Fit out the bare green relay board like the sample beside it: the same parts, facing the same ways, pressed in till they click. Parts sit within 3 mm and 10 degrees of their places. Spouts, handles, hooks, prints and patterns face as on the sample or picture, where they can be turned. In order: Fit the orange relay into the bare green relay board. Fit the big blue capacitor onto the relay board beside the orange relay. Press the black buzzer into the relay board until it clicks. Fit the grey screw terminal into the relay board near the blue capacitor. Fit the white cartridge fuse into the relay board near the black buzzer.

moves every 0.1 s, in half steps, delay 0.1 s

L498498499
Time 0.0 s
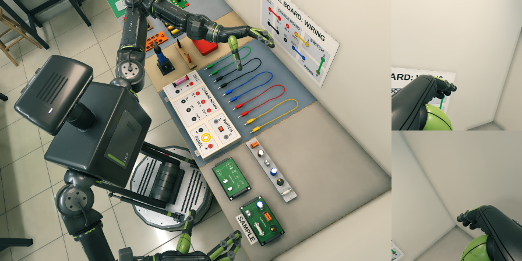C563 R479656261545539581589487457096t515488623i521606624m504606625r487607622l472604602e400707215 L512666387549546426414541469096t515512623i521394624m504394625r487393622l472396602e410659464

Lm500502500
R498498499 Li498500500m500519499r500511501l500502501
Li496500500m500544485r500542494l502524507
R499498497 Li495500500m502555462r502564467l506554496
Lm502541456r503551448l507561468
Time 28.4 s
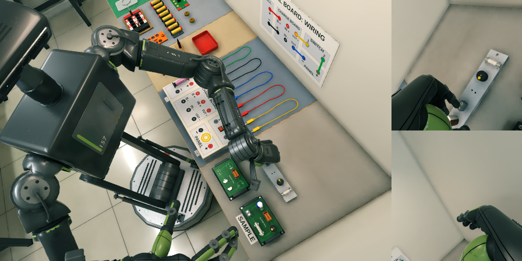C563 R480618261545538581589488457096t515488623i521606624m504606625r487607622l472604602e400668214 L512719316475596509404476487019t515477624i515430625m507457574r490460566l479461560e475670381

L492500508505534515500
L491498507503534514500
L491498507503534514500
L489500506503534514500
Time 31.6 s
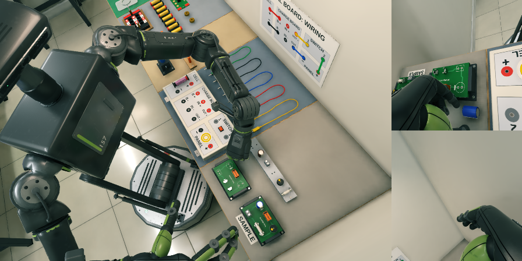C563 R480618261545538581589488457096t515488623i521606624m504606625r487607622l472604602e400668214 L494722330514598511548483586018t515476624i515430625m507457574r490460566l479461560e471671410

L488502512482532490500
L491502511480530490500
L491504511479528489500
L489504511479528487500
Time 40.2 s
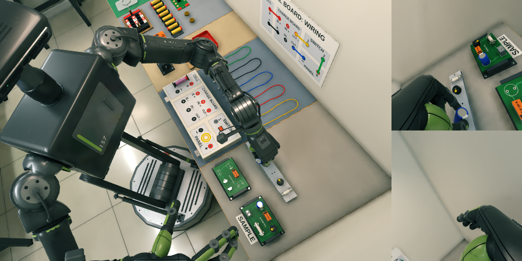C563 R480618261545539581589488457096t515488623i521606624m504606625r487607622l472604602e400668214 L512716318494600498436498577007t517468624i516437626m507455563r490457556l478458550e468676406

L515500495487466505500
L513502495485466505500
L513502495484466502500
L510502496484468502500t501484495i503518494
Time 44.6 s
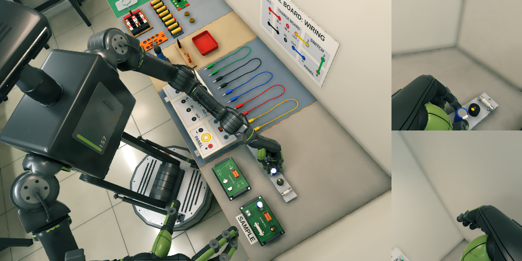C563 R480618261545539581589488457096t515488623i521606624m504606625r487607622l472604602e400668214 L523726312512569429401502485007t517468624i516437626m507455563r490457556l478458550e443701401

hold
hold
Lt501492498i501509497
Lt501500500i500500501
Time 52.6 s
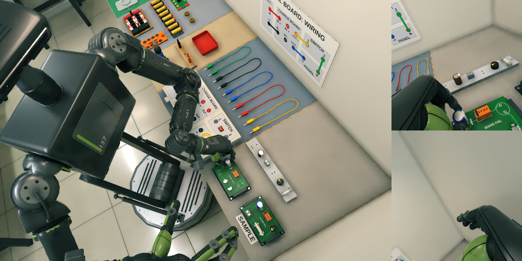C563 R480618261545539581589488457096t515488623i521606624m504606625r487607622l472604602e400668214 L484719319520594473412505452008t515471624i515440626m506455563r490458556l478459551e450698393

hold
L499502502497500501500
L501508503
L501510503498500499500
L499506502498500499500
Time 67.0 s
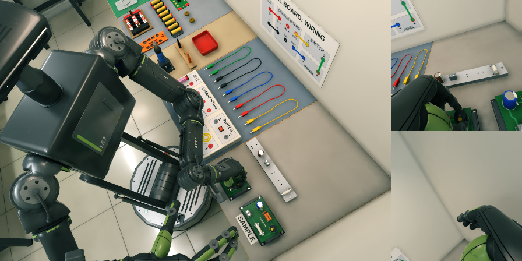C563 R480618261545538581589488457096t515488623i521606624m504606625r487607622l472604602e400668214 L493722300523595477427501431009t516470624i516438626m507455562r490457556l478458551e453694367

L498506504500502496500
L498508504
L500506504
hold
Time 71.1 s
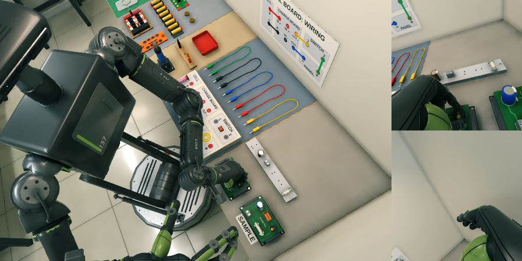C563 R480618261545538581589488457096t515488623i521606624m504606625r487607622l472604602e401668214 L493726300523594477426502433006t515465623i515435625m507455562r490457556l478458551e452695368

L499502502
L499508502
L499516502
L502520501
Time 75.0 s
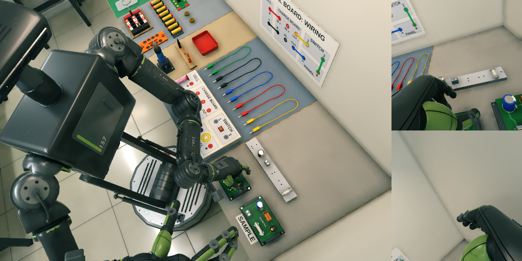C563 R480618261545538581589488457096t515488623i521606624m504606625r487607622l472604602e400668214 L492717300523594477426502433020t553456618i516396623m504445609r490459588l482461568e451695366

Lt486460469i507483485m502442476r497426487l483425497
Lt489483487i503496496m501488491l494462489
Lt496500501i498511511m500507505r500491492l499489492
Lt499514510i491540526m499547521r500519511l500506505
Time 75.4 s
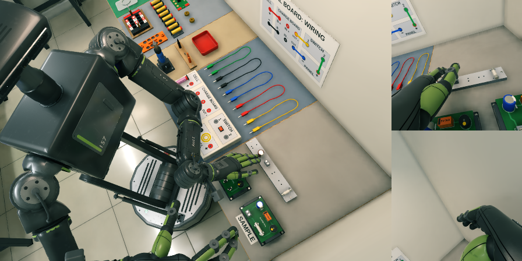C563 R480618261545538581589488457096t515488623i521606624m504606625r487607622l472604602e400668214 L492717301523594477426502433029t558398575i526359599m504350605r483362604l459384591e451695366

Lt490528513i491572526m500588500r503570513l507537513
Lt479539508i495578513m502589468r507595479l516571495
Lt467545495i499550501m503556453r507574453l518568466
Lt476531494i501522497r504530453l506538458
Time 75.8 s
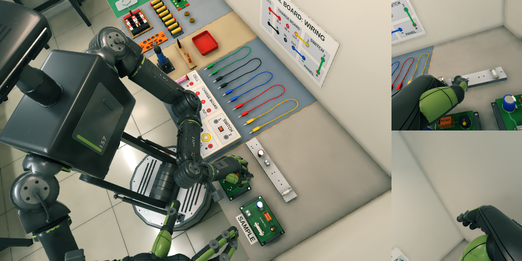C563 R480618261545538581589488457096t515488623i521606624m504606625r487607622l472604602e400668214 L492718300523594477426502433000t548423588i516426629m504438610r486430615l471422604e451695366

Li500505499l505509474
Lt496505498i500504499m500501494r500500492l504500493
Lt496503498i500505498l501500496
L499498502503506499500t497502498
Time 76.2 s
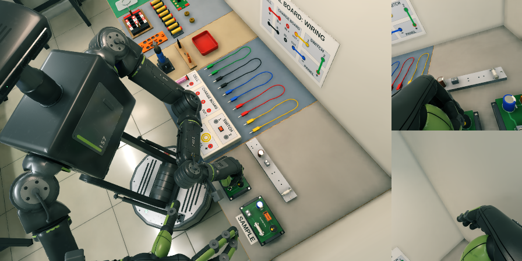C563 R480618261545538581589488457096t515488623i521606624m504606625r487607622l472604602e400668214 L492717300523594477426502433000t524454582i517448626m506456578r490460568l477462563e451695366

L499498502506510500500
L499498502506514500500m500500499
L499498502509518499500
L500498504512524498500
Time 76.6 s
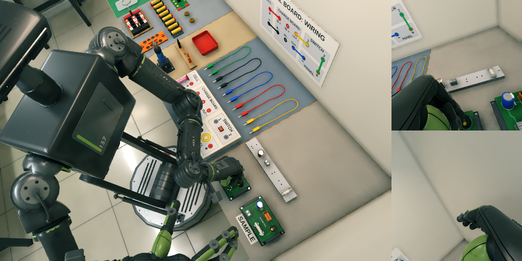C563 R480618261545538581589488457096t515488623i521606624m504606625r487607622l472604602e400668214 L492718300522595479422504438000t521455580i517452624m506456575r490460566l478461560e452695367

L501498503512526496500
L501500503515530495500
L499502502515534495500
L499502502515534495500
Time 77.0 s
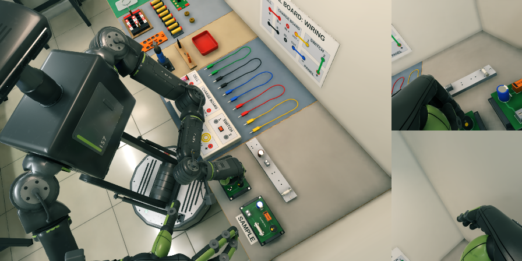C563 R480618261545538581589488457096t515488623i521606624m504606625r487607622l472604602e400668214 L493718301520597484411511456000t521455580i517452624m506456574r490460566l478461560e455693371

L501502503514532493500e520486524
L501504503512530492500
L499506502512528492500
L499504502509524493500
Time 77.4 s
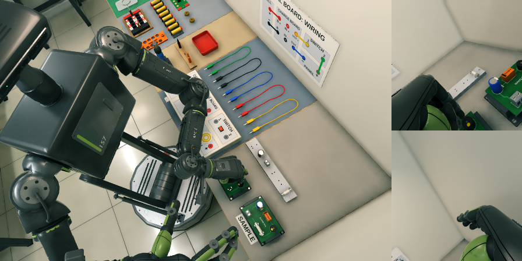C563 R480618261545538581589488457096t515488623i521606624m504606625r487607622l472604602e400668214 L493719301522597490404519481000t521455580i517452624m506456574r490460566l478461560e459691377

L499502502507522494500
L498502504506516496500
L497502503504512495500
L497500501502508496500
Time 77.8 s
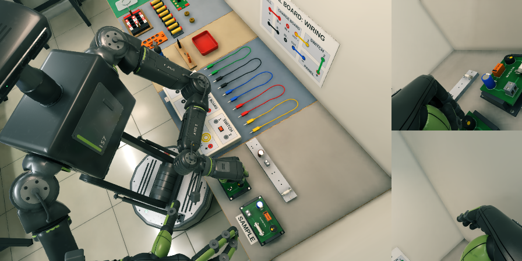C563 R480618261545538581589488457096t515488623i521606624m504606625r487607622l472604602e400668214 L493720301525597492403525498000t521455580i517452624m506456574r490460566l478461560e460690380

hold
hold
L498504504
L498510504
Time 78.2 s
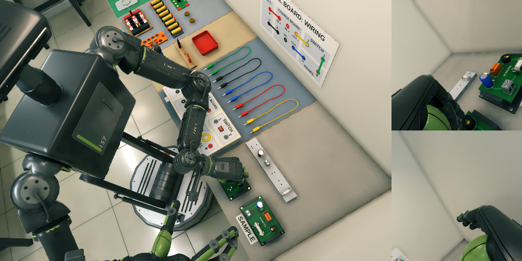C563 R480618261545538581589488457096t515488623i521606624m504606625r487607622l472604602e400668214 L493720301526596492403526502000t521455580i517452624m506456574r490460566l478461560e461690381

L498512504
L499510502
L499510502
L499510502
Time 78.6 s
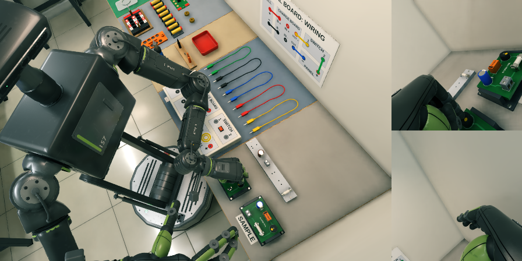C563 R480618261545538581589488457096t515488623i521606624m504606625r487607622l472604602e400668214 L493723301526596492403526501000t521455580i517452624m506456574r490460566l478461560e460690382

L497512501
L497518503i499495502
L497524503i500501500e502500501
L498528504i500497501
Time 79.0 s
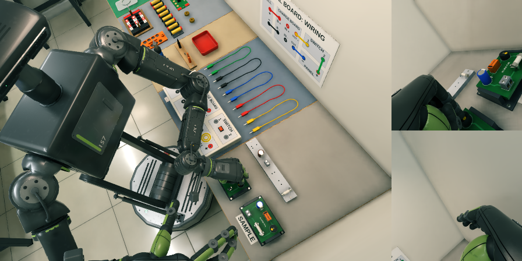C563 R479618261545538581589487457096t515488623i521606624m504606625r487607622l472604602e400668214 L493724301527596492404527501000t521455580i517452624m506456574r490460566l478461560e459691382

Li500501500
Li500499500
hold
Li500499500
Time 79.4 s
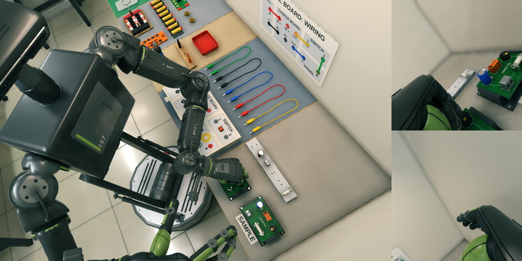C563 R479618261545538581589487457096t515488623i521606624m504606625r487607622l472604602e400668215 L493724301528596491404528501000t521455580i517453624m506456574r490460566l478461560e460690382

Li499497501
L497518501i499496501
L499510502
L501502503i499496501
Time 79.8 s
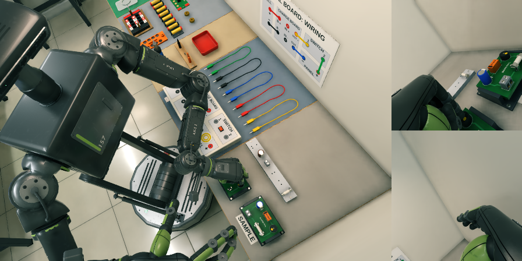C563 R479618261545538581589487457096t515488623i521606624m504606625r487607622l472604602e400668214 L493724301527596491404527501000t521455580i517452624m506456574r490460566l478461560e460690382

L501492503i500501500
L499482502i500503499
L497474503i500502500
L497482503i500501500
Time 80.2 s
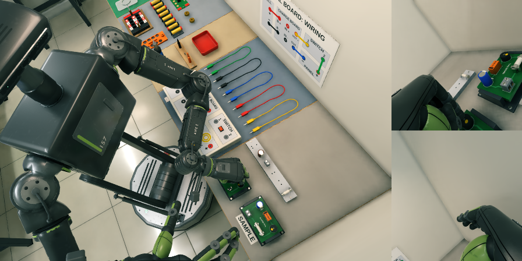C563 R480618261545538581589488457096t515488623i521606624m504606625r487607622l472604602e400668214 L493722301526596492403526501000t521455580i517453624m506456574r490460566l478461560e461690382

hold
Li500499500
hold
hold
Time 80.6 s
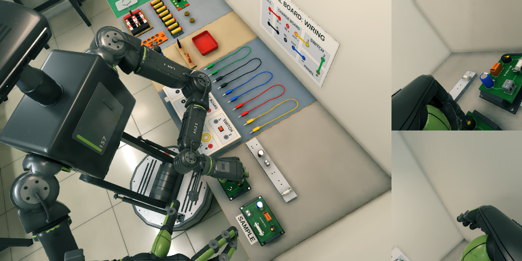C563 R479618261545539581589488457096t515488623i521606624m504606625r487607622l472604602e400668214 L493721301526596492403526501000t521455580i517453624m506456574r490460566l478461560e461689381

Lt500500508i499491503
Lt498509530i497473505
Lt496533543i498455502l501500500
Lt495551534i499454497
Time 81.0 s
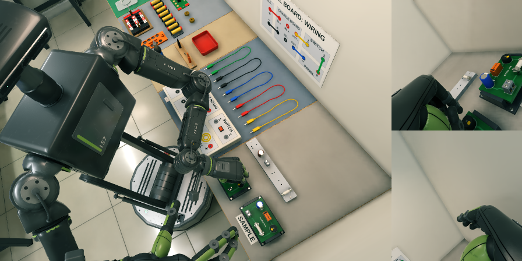C563 R480618261545538581589488457096t515488623i521606624m504606625r487607622l472604602e400668214 L493721301526596492403526501000t520458599i515435628m506456574r490460566l478461560e461689381

Lt496546515i500467495
Lt498528500
Lt499512497
hold
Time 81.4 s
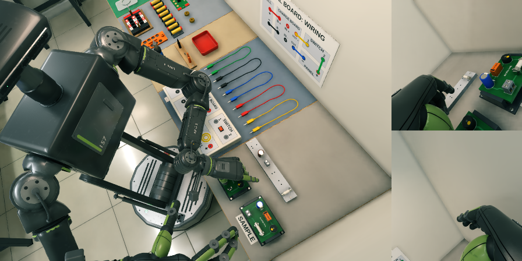C563 R480618261545538581589488457096t515488623i521606624m504606625r487607622l472604602e400668214 L493720301526596492403526501067t515508624i515395624m506456574r490460566l478461560e461689381

hold
L500490504499498502500t500496501i500505501
L503484508498496504500t500483502i500517502
L508484512496492505500i500517501
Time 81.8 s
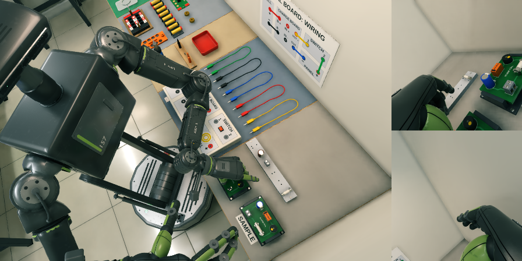C563 R480618261545538581589488457096t515488623i521606624m504606625r487607622l472604602e400668214 L493719301525597492403525500068t515510623i515398624m506456574r490460566l478461560e461689381

L513486516495486507500t500487500i500513500
L516488520494486508500t500491499i500512500
L519488521495486507500t500490499i500506500
L524490525493486506500t500494500i500506500
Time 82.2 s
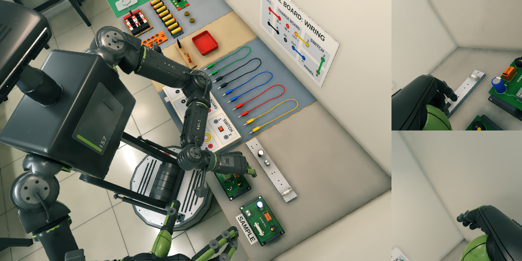C563 R480618261545538581589488457096t515488623i521606624m504606625r487607622l472604602e400668214 L496717305521597491402520491041t515492624i515417625m506456574r490460566l478461560e461689382

L529490529493486506500t500495500i500504500
L532492533493486506500t500501500i500501500e508492516
L534494532492486508500t500496500i500505500m500500499r500500499l501500499e510490517
L536496533492486508500t500498500i500501500m500501500r499500500l501500500
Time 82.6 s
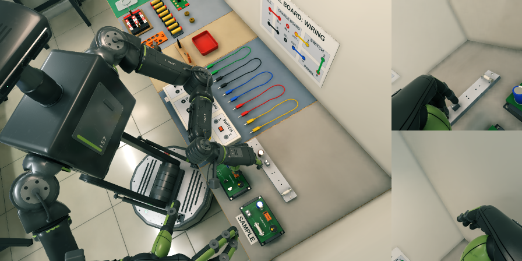C563 R480618261545538581589488457096t515488623i521606624m504606625r487607622l472604602e400668214 L503715311517598488403514479034t515487624i515421625m506456574r490460566l478461560e462688385

L534498532493486506500t500495500i500506500r500500499l500500499
L531500530494486504500t500499500i500499500m500500501r500500501l500499500
L531500530493486506500
L528504527491486505500
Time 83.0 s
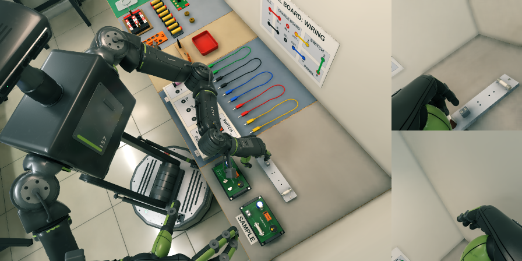C563 R480618261545538581589488457096t515488623i521606624m504606625r487607622l472604602e400668214 L510715317514598484405508468028t515483624i515424625m506457574r490460566l478461559e463687389

L523506523491486505500
L520508519491486505500
L515508515492486503500l500501500
L511510511495490502500
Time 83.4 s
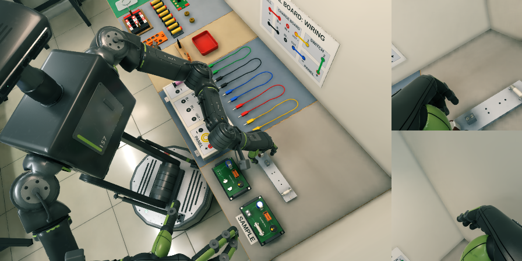C563 R480618261545538581589488457096t515488623i521606624m504606625r487607622l472604602e400668214 L516717321512597479409502458030t515484624i515422625m506456575r490460567l479460560e462688391

L507510505497494503500
L503504503497496501500
hold
hold
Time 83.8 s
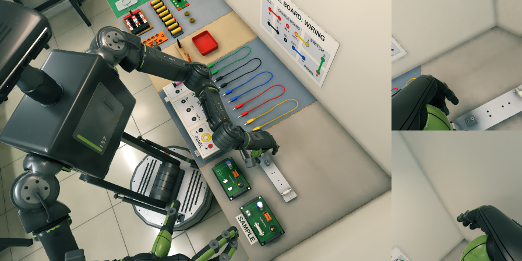C563 R480618261545538581589488457096t515488623i521606624m504606625r487607622l472604602e400668214 L517719322511597477411500454030t515484624i515422625m506456575r490460567l478461560e462689391

hold
L500512500t500495500i500505500
L502524496
L500530494i500505500e496502494
L502530494499498497500t500496500i500505500e496502494
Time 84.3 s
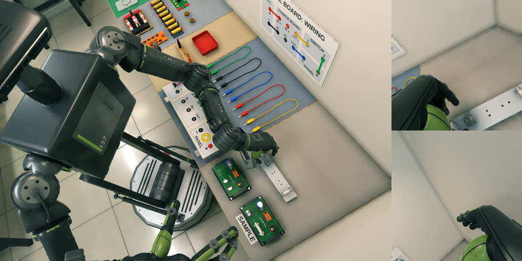C563 R480618261545539581589488457096t515488623i521606624m504606625r487607622l472604602e400668214 L518722321512597478411500454025t515481624i515426625m506456575r490460567l478461560e461689390

L502526496i500505500
L499520497500500500500t500496500i500505500
L500512500t500496500i500505500
L502506501t500496500i500505500
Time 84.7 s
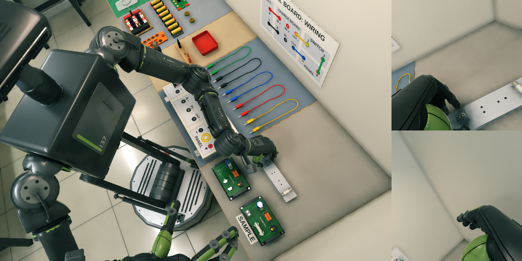C563 R480618261545538581589488457096t515488623i521606624m504606625r487607622l472604602e400668214 L518728320512597477412500453018t515477624i515431625m506457575r490460567l478461560e460690389

L499502502t500496500i500505500
Lt500496500i500505500
Lt500496500i501505500
Lt500496500i501505500
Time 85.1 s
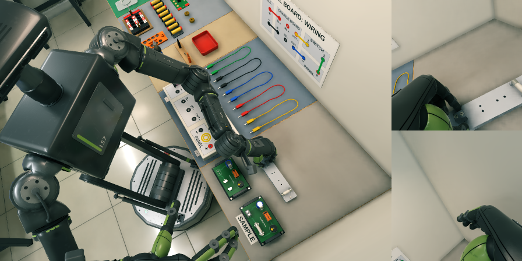C563 R480618261545538581589488457096t515488623i521606624m504606625r487607622l472604602e400668214 L518729320512597477412500453011t515472624i515437626m506456575r490460567l478461560e460690389

Lt500496500i501505500
Lt499496500i500505500
Lt499496500i500506500
L499498502t500498499i500504499r500500499
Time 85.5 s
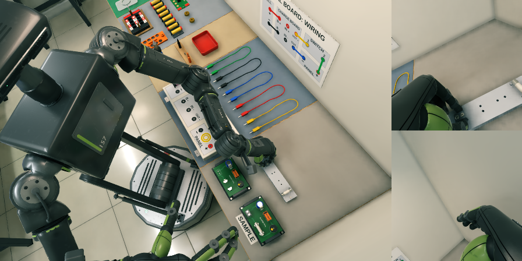C563 R480618261545538581589488457096t515488623i521606624m504606625r487607622l472604602e400668214 L518729320512597477412500453004t515468625i516442626m506456575r490460567l478461560e460690389

L499498502t501492497i502510496m500500498r500500498l501499499
L499494502t502485495i503516493m500500497r500500497l501500497
L497490501t502482494i503517493m500500497r500500497l501499497
L497484501m500500497r500500497
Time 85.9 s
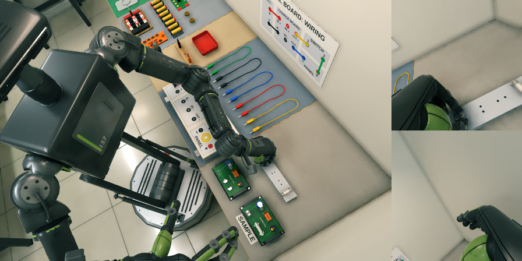C563 R480618261545538581589488457096t515488623i521606624m504606625r487607622l472604602e400668214 L518729320512597478412500453002t515467624i516444625m506456573r490460565l479461558e460690389

L499480502m500500497r500500497l501500497
L498480504500506500500m500500497r500500497l500500498
L498486504500514500500m500500497r500500497l500500498
L498488504500524500500m500500497r500499497l500500498
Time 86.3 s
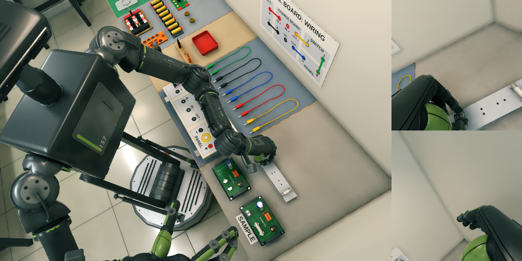C563 R480618261545538581589488457096t515488623i521606624m504606625r487607622l472604602e400668214 L518725320512597477411500455002t515467624i516444625m506456569r490460561l479461555e461689389

L497488501500534500500
L495488502500538500500m500500497r500499498l500499498
L493488501499538502500
L493488501499536502500m500500497r500499498e511482537
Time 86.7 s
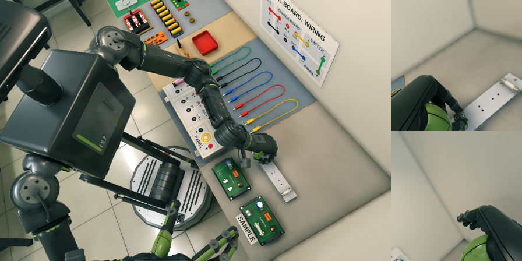C563 R480618261545538581589488457096t515488623i521606624m504606625r487607622l472604602e400668214 L518723320506597475403500476002t515467624i516444625m506456566r490459558l479460553e462688396

L491488501500536500500e511480537
L489488500498538499500m500499498l500499499
L487488499500538500500r499499499
L485488500500538500500
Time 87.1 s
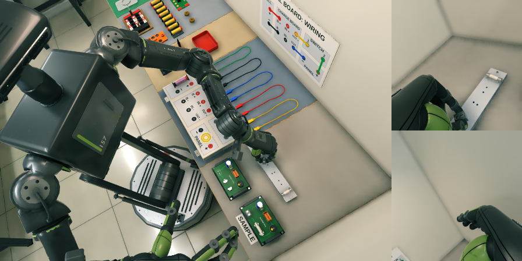C563 R480618261545538581589488457096t515488623i521606624m504606625r487607622l472604602e400668214 L516721319499597474400500505002t515467624i516444625m506456563r490458557l478459552e463684404

L485488500499538502500
L483488499499536502500
L481488499500536500500
L479488498500538500500
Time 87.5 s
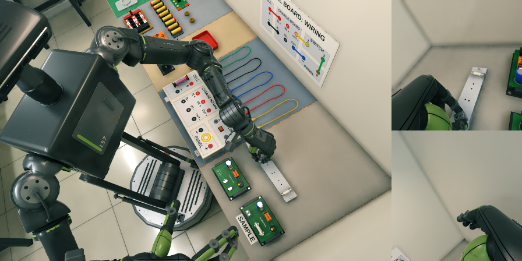C563 R480618261545538581589488457096t515488623i521606624m504606625r487607622l472604602e400668214 L512719319491597476406500533002t515467624i516444625m506455563r490458556l478458551e465680409

L477488497500538500500
L476490496500536500500
L474490495499536502500
L474490495499538502500
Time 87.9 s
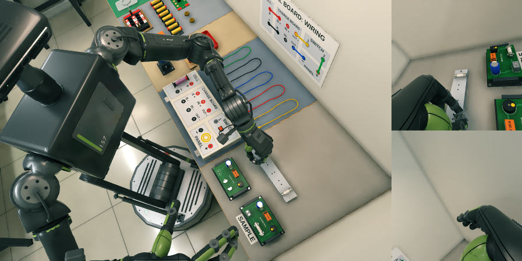C563 R480618261545539581589488457096t515488623i521606624m504606625r487607622l472604602e400668214 L507717318485597480419500558002t515467624i516444625m506455563r490458556l478458551e466676413

L473492497500538500500
L471492497500538500500
L469492496500536500500
L470492494500536500500
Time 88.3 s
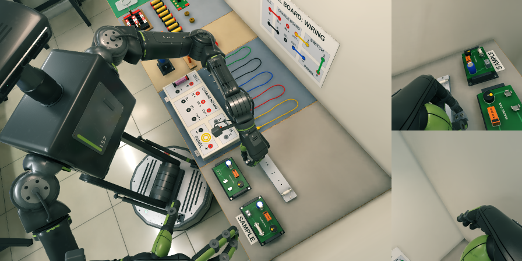C563 R480618261545539581589488457096t515488623i521606624m504606625r487607622l472604602e400668214 L501715317480597485439500579002t515467624i516444625m506455563r490458556l478458551e468673414

L470494494500538500500
L470496494500538500500
L469496496502538501500
L469496496500538500500
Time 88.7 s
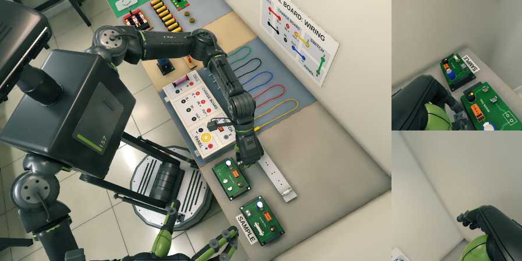C563 R480618261545539581589488457096t515488623i521606624m504606625r487607622l472604602e400668214 L494714315477597491463500593002t515467624i516444625m506455563r490458556l478458551e469672412

L467498495500536500500
L469498496500536500500e511494479
L472498495500538500500
L472500495502538501500
